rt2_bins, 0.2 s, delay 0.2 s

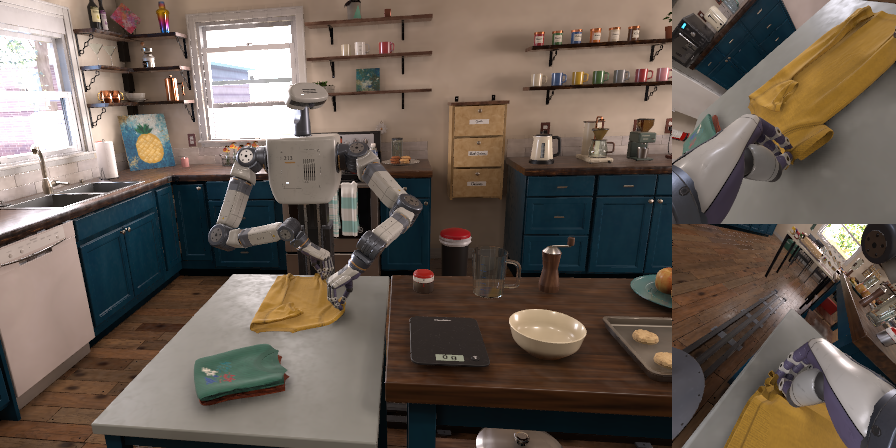R 295 93 825, 0 5 -100, -7 100 5, 0, tips 15 48 120, 21 58 126, 4 57 125, -13 51 121, -27 53 109. L 593 201 847, 0 3 -100, -8 100 3, 0, tips 17 -48 121, 23 -60 126, 3 -52 124, -12 -50 121, -28 -52 109. Base. Camera 1918 366 1481, -96 -12 -27, -12 99 -4

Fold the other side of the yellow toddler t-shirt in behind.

0 128 126 131 132 128 128 255 128 129 128 128 128 128 128 128 128 128 128 128 128 127 128 129 119 137 131 128 128 255 128 128 128 128 129 127 128 128 128 128 128 128 128 128 128 128 128 128
